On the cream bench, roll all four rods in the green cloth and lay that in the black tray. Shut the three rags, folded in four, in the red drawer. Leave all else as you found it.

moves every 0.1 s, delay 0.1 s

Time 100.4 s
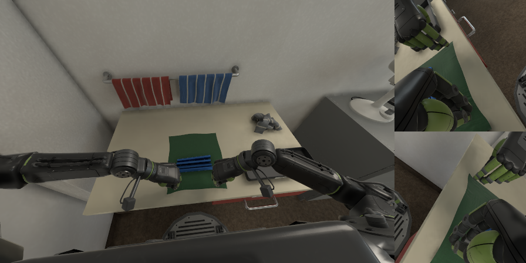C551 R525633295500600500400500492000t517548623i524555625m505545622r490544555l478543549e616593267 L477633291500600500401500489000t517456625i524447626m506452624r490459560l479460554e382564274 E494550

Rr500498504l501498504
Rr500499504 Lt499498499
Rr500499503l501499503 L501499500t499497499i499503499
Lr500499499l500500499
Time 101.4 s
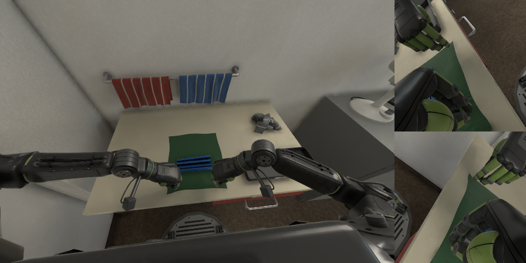C551 R525633295500600500400500492000t517547623i524556626m505546623r490542560l479540554e616593267 L478633291500600500401500489000t517456624i525447626m505452624r490459561l479460555e383564274 E494550

Lt499512502i502488503m500490504r500500502l501501501
Lt499527503i501469503m500470506r499502526l502505513
Rt499499500m499504502 Lt498544502i499456500m500458505r497478554l501496538
Ri499498499 Lt500546498i497463497m499453498r495447557l496465551
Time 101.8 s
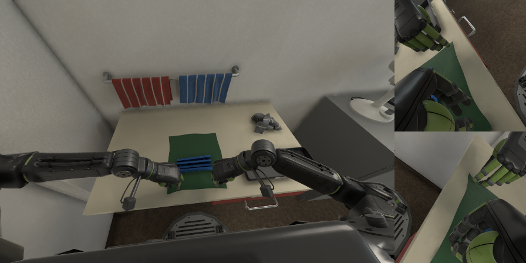C551 R525633295500600500400500492000t517546622i524556626m505546623r490542560l479540554e616593267 L478633291500600500401500489026t515472626i526428629m505434629r490463575l480464562e383564274 E494550

Lt500533496r498438535l492434534
Li497488496m499484496l493440510
Rm500502501 Lt500506498m499494498r501482499
Ri500498500 Lm500498499r500490498l499489495
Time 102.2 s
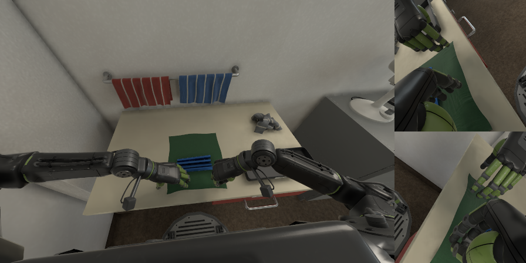C551 R525633295500600500400500492000t517545622i524555625m504548624r490542560l479540554e616593267 L478633291500600500401500489096t515511623i522398625m504395626r487401623l473402605e383564274 E494550

Rt499498500i500501500 Lr500493499
Rt499488503i502512503m500507503r500498504l501499501 Li500496499l500498499
Rt499470505i501531504m499529506r500497525l503494511
Rt499454502i500536502m499541504r497522555l501503539
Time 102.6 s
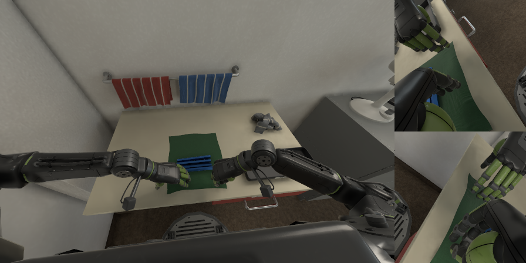C551 R525633295500600500400500492003t516539624i525561627m504553626r490540563l479540555e616593267 L478633291500600500401500489096t515512623i521396625m504394625r487393622l472396602e383564274 E494550

Rt500453498i497531498m499546499r496556556l496535552
Ri496518497m500530497r497562536l492564538
Ri497515496m500515497r500543509l493562510
Rm500508497r501517499l495532496
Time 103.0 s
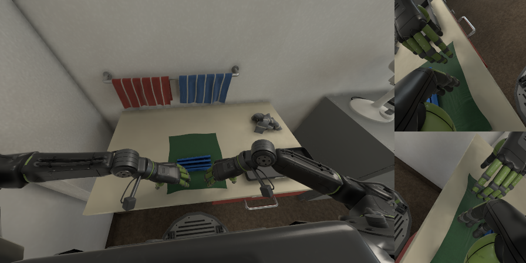C551 R525633295500600500400500492095t516490624i522598627m503601627r487592624l476582610e616593267 L478633291500600500401500489096t515512623i521394624m504394625r487393622l472396602e383564274 E494550

Rt500499500m501504498r501510498l498512494
Rr500507499l499506497
hold
hold
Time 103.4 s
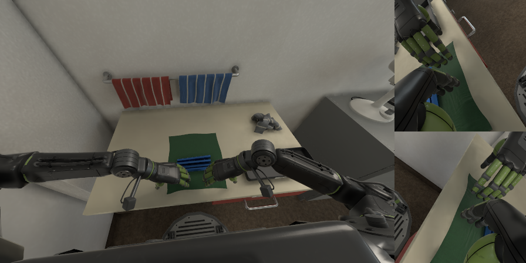C551 R525633295500600500400500492096t516487623i521606624m504606625r487607622l472604602e616593267 L478633291500600500401500489096t515513623i521394624m504394625r487393622l472396602e383564274 E494550

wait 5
Rt499515501i500490501m500489500r500489500l501492504 L500500499t500484502i500514501m500511500r500511500l500507504
R499500500t499517501i500488501m500488500r500488500l501491505 Lt500482502i500515501m500512500r500512500l500508505
Rt500515501i500487501m500488500r500489500 L501501500i500514500m500512500r500511500
R499500499t500512500i500489500m500488500r500489500l500492503 L502501500t500489500i500511500m500512500r500511500l501509504
R499501499t500507500i500488500m500488500r500488500l500489503 L502501500t500490500i500511500m500512500r500512500l500512503
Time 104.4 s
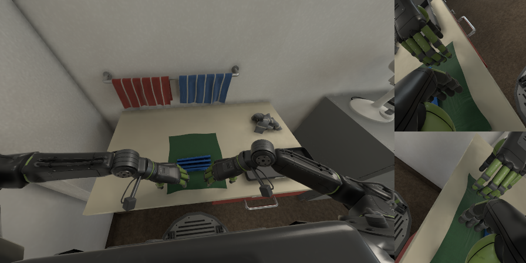C551 R525633295500600500400500492076t515503624i521594626m504595625r487596622l473596606e616594267 L478633291500600500401500489075t515497625i521409625m504405625r487404622l472404607e383564274 E494550

R498502499t500506500i500490500m500489500r500489500l500489502 L502501499t500495500i500506500m500512500r500511500l500511502
R498502499t500505500i500496500m500495500r500495500l499497500 L503501499t500496500i500504500m500505500r500505500l500505500
R498501499t500502500m499500500r500496500l499499498 L503501500t500500499m500500499r500504500l500502499
R499501499t500509500i500497500m500499500l499502498 L502502500t500493500i500505500m500500499
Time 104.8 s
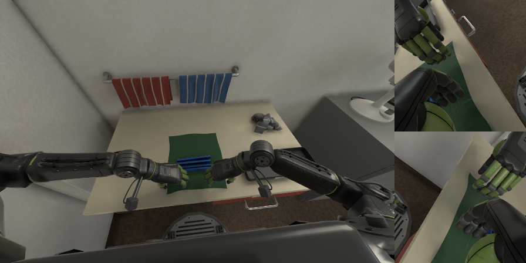C551 R525634295500600500400500492056t515511624i521582626m504582625r488583622l474581611e615594267 L479634291500600500401500489056t515489625i521418625m504418625r487417622l472417610e384565275 E494550

R499501499t500502500i500498500 L502502500t500499500i500502500m500502500l500501500
R498502499t501509499i500494499m500495499 L502501500t500492499i500505499m500505500
R498502499t500497500i500500499m500499500 L502501500t500502500i500498500m500502501
R499501499i500501500 L502501499
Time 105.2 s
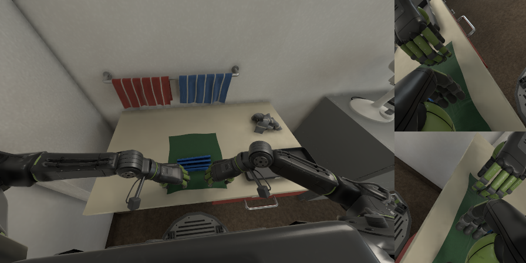C551 R524635295500600500400500492048t515516624i521579626m504581625r488581622l472583609e615595267 L480635291500600500401500489049t515485624i521422625m504419625r487419622l472417609e384566276 E494550

R499501499 L502501499
hold
L501500499
L501500499
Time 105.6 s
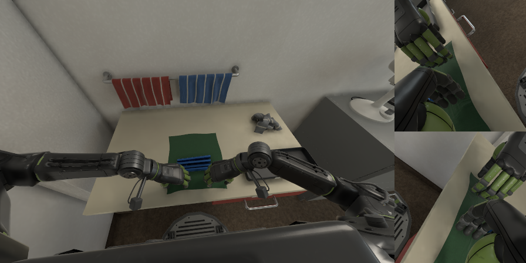C551 R524636294500600500400500492052t515514624i521580625m504580625r488581622l472583609e614596267 L481636291500600500401500489052t515486625i521420625m504420626r487419622l472417609e385567277 E494550

hold
hold
R499500499 L500500499500500499500
R498500499 L501500499
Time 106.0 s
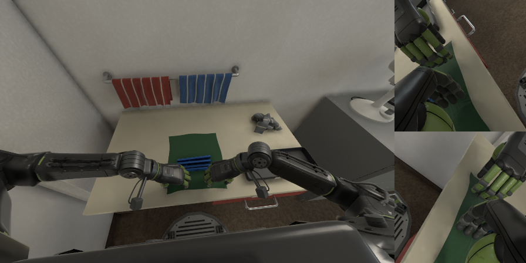C551 R523636294500600500400500492052t515514624i521580625m504580625r488581622l472583609e614596267 L481636291500600500401500489052t515487625i521420625m504420626r487419622l472417609e385567277 E494550

R497501499 L502501500499500500500
R497502499 L503501500
R498503499 L502502500
R499504499 L501504499
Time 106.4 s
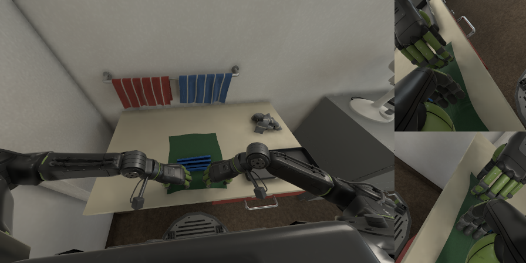C551 R522637294500600500400500492052t515514624i521580625m504580625r488581622l472583609e613597268 L482637291500600499401500489052t515487625i521420625m504420626r487419622l472417609e386568277 E494550

R500504499 L500504499
R500504499 L500504499
R500503499 L500503499
Lm500499500
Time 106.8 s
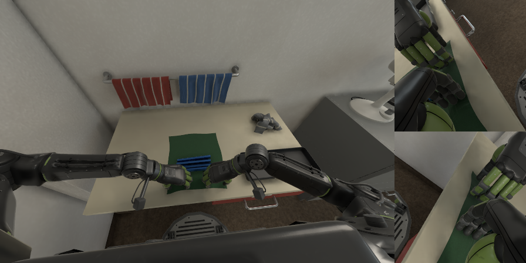C551 R522639295500600500400500492052t515513624i521580625m504580625r488581622l472583609e613597267 L482639291500600500401500489052t515487624i521420625m504420625r487419622l472417609e386569278 E494550

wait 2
R500504500t500512500i500488500m500488500r500488500l500489500 L500503500t500488500i500512500m500512500r500512500l500512500
R499504500 L501503500
R499504499i500487500m500488500r500488500l500489500 Li500512500m500512500r500512500l500512500
R500504499t501511500i500499499 L501503499t500490500i500507500
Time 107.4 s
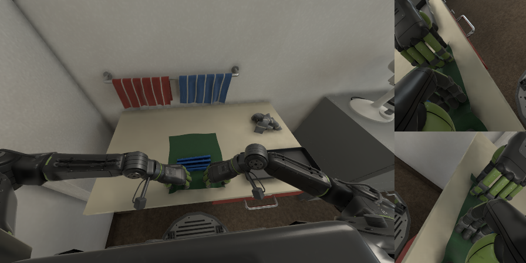C551 R522638295500600500400500493039t514519625i521575626m504570625r488571622l472573609e613598268 L483639292500600500401500489037t515480625i521427626m504430625r487429622l472428609e387569278 E494550

R500504499t501504500m500497500r500497500l500496500 Lt500496500i500502500m500503500r500503500
R500504499t501504500 L500503499t500495500i500501499
R499504499t501507498i500492499m500498499r500496500l500495500 L500504499t501494499i500507499m500502500r500506500l500506500
R498504499t502515496i500488498m500497498 L501503500t502487497i499511498m500504499
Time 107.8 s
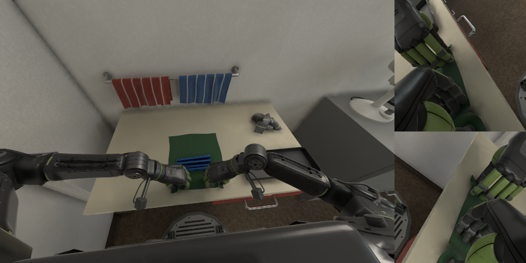C551 R521638295500600500400500492032t514523625i521574625m504566625r488567622l472568609e612598268 L483639292500600500401500489030t514476625i521429626m504434625r487433622l472431609e387569278 E494550

R497504500t503522493i499485497m500495498 L502503500t502481494i499513497m500505498
R499503500t502517495 Lt501487496i499511498r500503500l500503500
Ri500489498m500496500r500498500l500499500 L499503500500499500500t500497499i500507499m500502500r500502500
Rt500503500r500497500l500498500 Lt500505502i500505499m500500501
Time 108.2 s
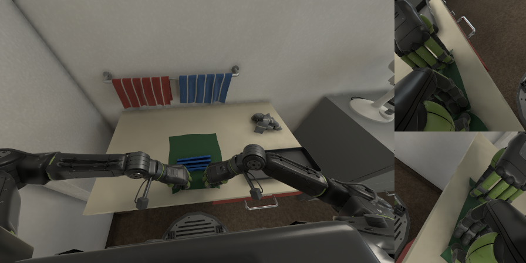C551 R520639294499600500400499492006t517543619i520566624m504561623r488563622l472565609e612599268 L485639291501600500401501489008t516459620i521435625m504439623r487439622l472438609e388570279 E494550

Rt500499502l500497500 Lt499507502r500502500l500502500
Rt499496502i500493499r500497500l500496500 Lt500506502i500504499r500502500
Rt499493503i500494500m500499501r500497500 Lt500504502i500503500
Rt499493503i500495500l500497500 Lt500503501
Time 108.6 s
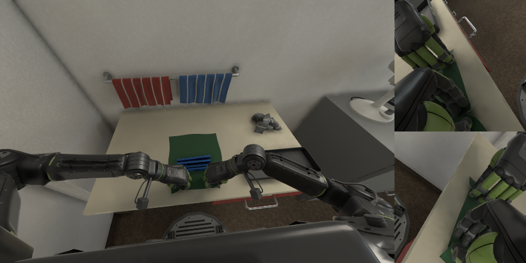C551 R520639294499600500400499492005t516542620i521565625m504560624r488560622l472561609e612599268 L485639292502600500401502489014t515466623i521435625m504439625r487442622l472440609e388570279 E494550

Rt499493503i500496500m500500501r500498500 Lt500503501
Rr500498500l501498500 Lr500501500l501501500
Rt500502500i500493499m500498500r500498500 Lt500497499i500505499m500501500
Rt501511496i499489497m500496499r500498500l500498500 Lt501489497i500509498m500503499
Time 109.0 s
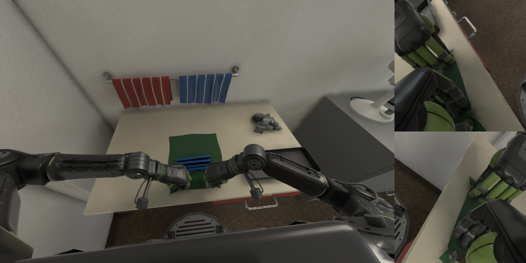C551 R520638294499600500400499493012t515535623i521565626m504559625r488557622l472559609e612599268 L485639292502600500401502489017t515468624i521435626m504439625r487443622l472440609e388570279 E494550

Rt502517494i499485496m500494498 Lt502482494i499513496m500505498
Rm500495498r500498500l500498500
Ri500485496 Lt501490496i499513496m500504499r500501500l500501500
R503503500m500497499r500498500 Lt500495498
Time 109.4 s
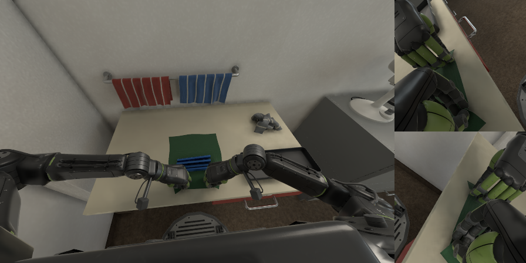C551 R520638294499600500400499492000t516547619i521562625m504555624r488555622l472557609e612599268 L485639292502600500401502489000t517455619i521441624m504442624r487443622l473441609e388570279 E494550

Ri500487496l500499500 L498501500l500502500
Rt500503499m500497500r500498500l500498500 Lt501494498i500510497m501504499r500502500
Rt500503499i499487496 L498501499m501505499l500502500
Rt500504499m500497500l500498500 Lt501493498
Rr500499500 L498501499i499510497r500501500
R504502500i499487496m500497499r500498500l500499500 Lt501492497i499511497m500506498r500501500l500501500
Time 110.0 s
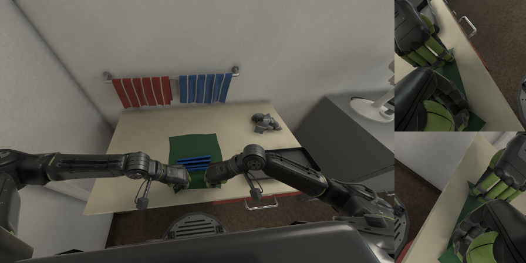C551 R520638294499600500400499492000t517551619i521560625m504551624r488552622l472554609e612599268 L485639292502600500401501489000t516455620i521441625m505442625r487445622l473444609e388570279 E494550

Rt500505498i499486496l500498500 Lr500502500l500501500
hold
Rm500497499r500499500 Lt501491496i500512496m500506498l500501500
Rt501506498i500485495r500499500 Lm500507498l500501500
Rl500499500 Lt501490496r500501500
Rm501497499r500499500 Li499512496l500501500
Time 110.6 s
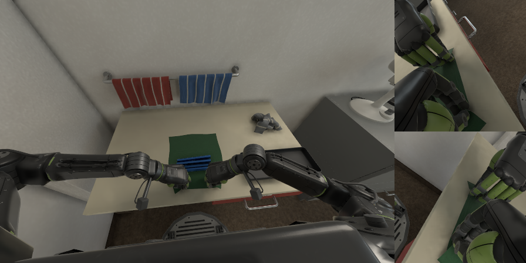C551 R520638294499600500400499492000t517551619i521559626m504550623r488550622l472552609e612599268 L485639292502600500401502489000t516455621i521442625m504443625r487447622l472445609e388570279 E494550

Ri499484494r500498500l500499500 Ll500501500
Rt500506497
R503502499l501499500 L498501499t501489496i499512496m500507497r500501500l500501500
R503501499 L498499499
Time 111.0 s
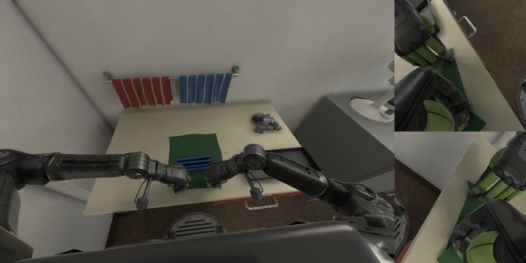C551 R520638294499600500400499493000t517551620i522558626m505549623r488548622l472551609e612599268 L485639292502600500401502489000t516456621i521442625m504444625r487448622l472446609e388570279 E494550

R502498499 L498497500
R501496500m500498499 L498495500t501488495i499513495m501507497r500501500l500501500
R500493501i498487495 L499493500m501507497
R499491501 L500491501
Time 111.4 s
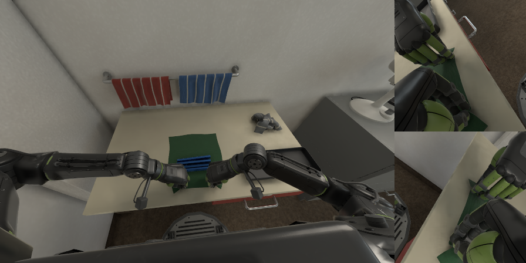C551 R521637294500600500400500492000t516551620i522556626m505548623r488548622l473550609e612598268 L484637292501600500401501489000t516455621i521442626m504444625r487449622l472447609e387569278 E494550

R500490502 L500491502
R500491502 L500491502
R500492502 L500492502
R499493503r500502500l500501500 L499493502
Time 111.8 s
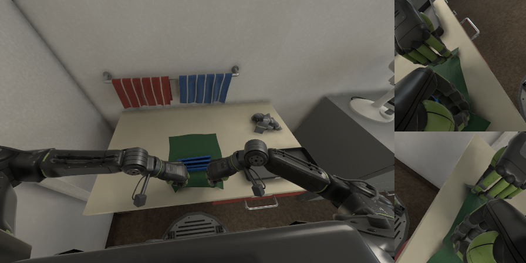C551 R521634295500600500400500492000t516551620i522556626m504548623r488548622l473550609e612597270 L484634293501600500401501489000t516455621i521442626m504444625r487450622l472448609e387567279 E494550

R499494503t500504498i498489496m500499500r500503500l500503500 L499494502
R500495502t499496501i499494498m500501501 L500495501
Rt499490503i499497500m500503502 L500497500
Rm500503501 L500498499
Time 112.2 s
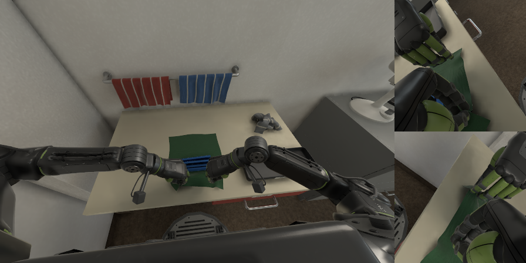C551 R520632297500600500400500492000t516549620i521556626m504548624r488550622l473552609e611597272 L484632294501600500401501488000t516455621i521442626m504444625r487450622l472448609e387566279 E494550

Ri500498499
Rt499495501i500498499
Rt499502500i500497499m500499500
Rt501511496i500494498m500497499
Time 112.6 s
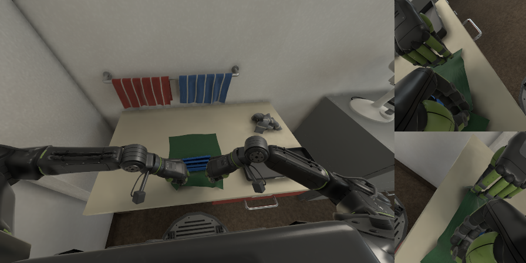C551 R520632297500600500400500492000t515541622i521554625m504551625r488551622l473553609e611597272 L484632294501600500401501489000t516455621i521442626m504444625r487450622l472448609e387566279 E494550

R500499499500501500500t501507497i500497498m500500499r500503500l499503500
R499500499500502500500t500491501i500511501m500508500r499512501l498512502
R499500499500503501500t499473503i500525502m500526502r500523501l498524501
R500501498500504501500t499468502i500523501m500530501r500524500l500526500
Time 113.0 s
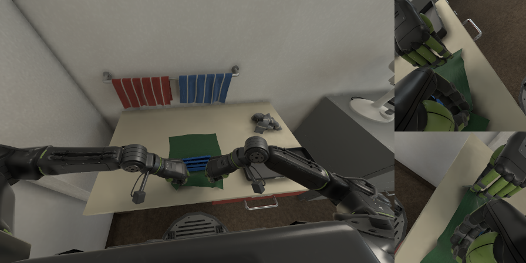C551 R520632297500600500400500494001t515540622i522558625m504554624r487557623l471560611e611597271 L484632294501600500401501489000t516455621i521442626m504444625r487450622l472448609e387566279 E494550

R500501497501505500500t500476501i499519499r501516499
R499501497501506500500r500510499l502510498
R499502497500507501500r500507499
R500502497500507501500i500502500
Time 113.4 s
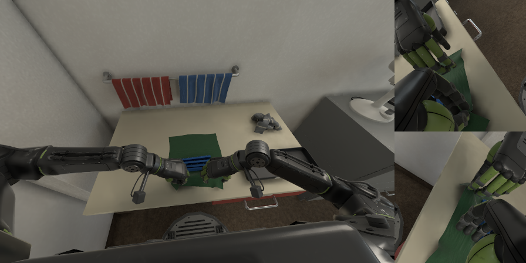C551 R520633296499600500400499503054t515512624i521581625m504582625r487579622l472583610e612597269 L484632294501600500401501489000t516455621i521442626m504444625r487450622l472448609e387566279 E494550

R500502497500507501500
R499502497500507501500
R499502498500507500500
R500501498500507500500
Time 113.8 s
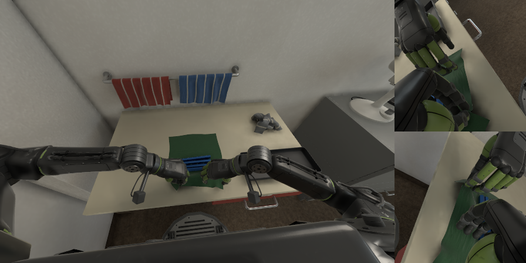C551 R520634295498600500401498514056t515511624i521582625m504582625r487583621l472584609e613598266 L484632294501600500401501489000t516455621i521442626m504444625r487450622l472448609e387566279 E494550

R500501497501506501500
R499502497501506501500
R500502498500505500500
R500500499500503500500
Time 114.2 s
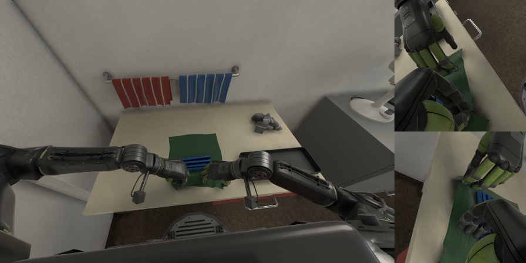C551 R520635295497600501403497523056t515511624i521582625m504582625r487583621l472584609e613599263 L484632294501600500401501489000t516455621i521442626m504444625r487450622l472448609e387566279 E494550

R500500499500502500500 L500499500
hold
hold
hold
R499502499
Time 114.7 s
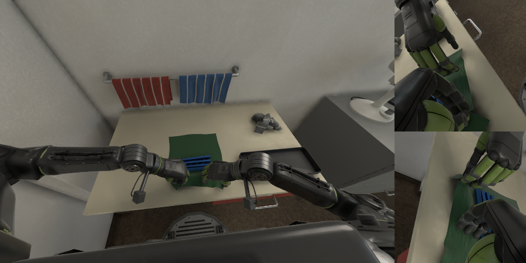C551 R520635295497600501403497526056t515511624i521582625m504582625r487583621l472584609e613600262 L484632294501600500401501489000t516455621i521442626m504444625r487450622l472448609e387566279 E494550

R499506499
R500508499
R500507499
R500504499
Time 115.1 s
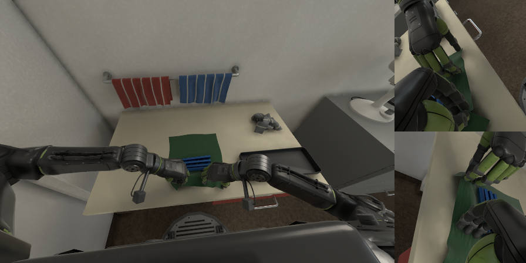C551 R520638294497600501403497525056t515511624i521582625m504582625r487583621l472584609e613600261 L484632294501600500401501489000t516455621i521442626m504444625r487450622l472448609e387566279 E494550

hold
Rt500501501
hold
Rt500507500i500494500m500494500r500494500l500493500
R500502500t500512500i500488500m500488500r500488500l500487500
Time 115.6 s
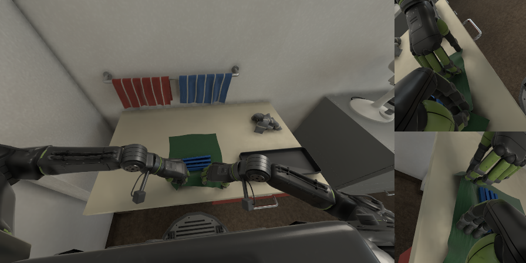C551 R520638295498600501403498525056t515511625i521582625m504582625r487583621l472584609e613600261 L484632294501600500401501489000t516455621i521442626m504444625r487450622l472448609e387566279 E494550

R499502500i500488500m500488500r500488500l500488500
R497502500t500512500i500493500m500495500r500493500l500495500
R497502501t501510500i500495500m500495500r500495500l500497500
R497502501t501508498i500496499m500498499r500494500l500495500
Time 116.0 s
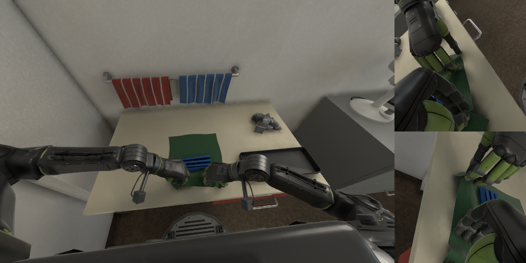C551 R519638295498600501403498525036t514519625i521570625m504570625r487571621l472572609e612601261 L484632294501600500401501489000t516455621i521442626m504444625r487450622l472448609e387566280 E494550

R497503500t502516497i500491498m500494499r500493500l500493500
R497502500t502521494i500488497m500493498r500493500l500493500
hold
R498501500t501510497i500493499m500495499r500496500l500496500
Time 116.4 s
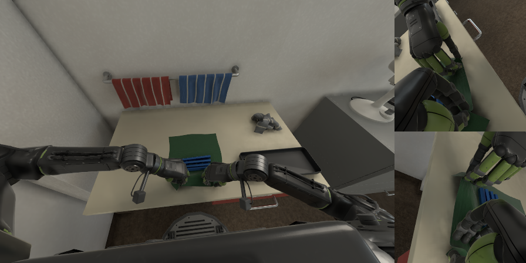C551 R518639295498600501403498525010t516536621i521559623m504564624r487563622l472564609e611602261 L484632294501600500401501489000t516455621i521442626m504444625r487450622l472448609e387566279 E494550

R498500500t499487505i500510503m500505502r500506500l500506500
R498499499t498484505
R499499499t499485504i500513503
Rt499489502i500509501
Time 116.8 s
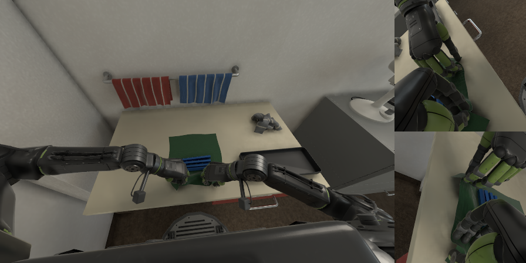C551 R517639295497600501403497526018t515532623i521565625m504566625r487567622l472569609e611602262 L484632294501600500401501489000t516455621i521442626m504444625r487450622l472448609e387566279 E494550

Rt500490502i500502500
Ri500499500
Rt500491502
Ri500498500
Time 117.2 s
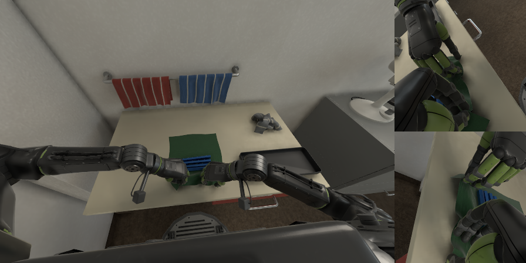C551 R517638295497600501403497526026t515527624i521569626m504567625r487568622l472570609e611602262 L484632294501600500401501489000t516455621i521442626m504444625r487450622l472448609e387566279 E494550

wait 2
Rt500504500i500493500m500495500r500495500l500495500
Rt500505500
Rt500506500i500493500m500495500r500495500l501495500
Rt500506500i500493500m500495500r500495500l501495500
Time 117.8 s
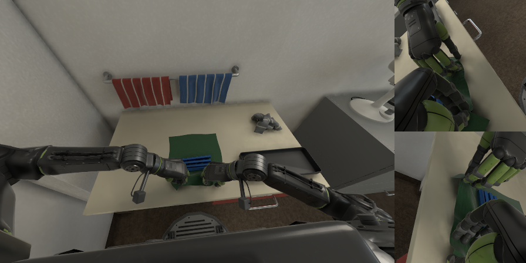C551 R517638295497600501403497526020t515528625i521562626m504563625r487564622l472565609e611602262 L484632294501600500401501489000t516455621i521442626m504444625r487450622l472448609e387566280 E494550

Rt500507500i500493500m500495500r500495500l500495500
Rt500508499i500493499m500495500r500495500l500495500
Rt500509499i500492499m500494500r500495500l500495500
Rt500508499i500493499m500495500r500495500l500495500
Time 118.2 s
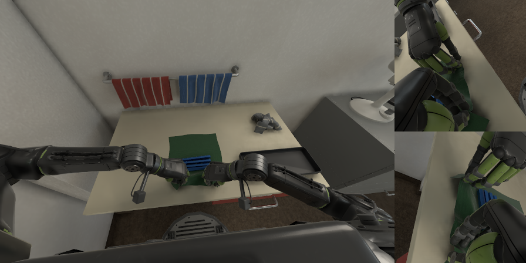C551 R517638295498600501403497526008t515533625i521554626m504558626r487558622l472560609e611602262 L484632294501600500401501489000t516455621i521442626m504444625r487450622l472448609e387566280 E494550

Rt500507499m500494499r500495500l500495500
Rt501503500i500495499m500494500r500495500l500495500
Rt501502500m500495500r500495500l500495500
Rt501502499m500495500r500494500l500495500
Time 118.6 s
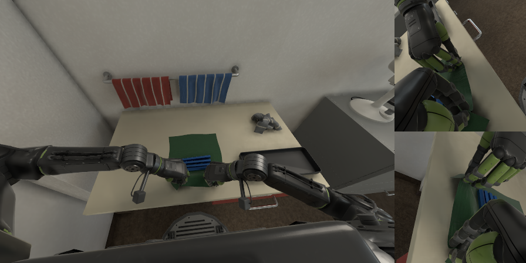C551 R517638295497600501403497526000t514535625i521550626m504551626r487552622l472554609e611602262 L484632294501600500401501489000t516455621i521442626m504444625r487450622l472448609e387566280 E494550

Rt501511497i499494498m500498498
Rt502519493i499490496m500497497
Rt503527490i498487494m500495496
hold
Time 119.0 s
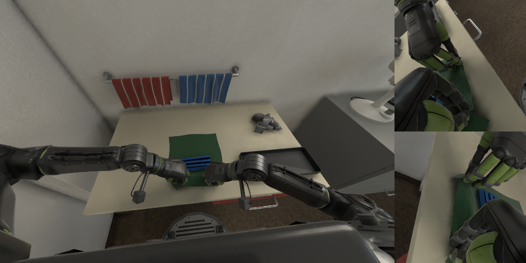C551 R517638295497600501403497526000t514537625i522550625m504550625r487547622l472549609e611602262 L484632294501600500401501489000t516455621i521442626m504444625r487450622l472448609e387566279 E494550

hold
hold
hold
Ri502485494
hold
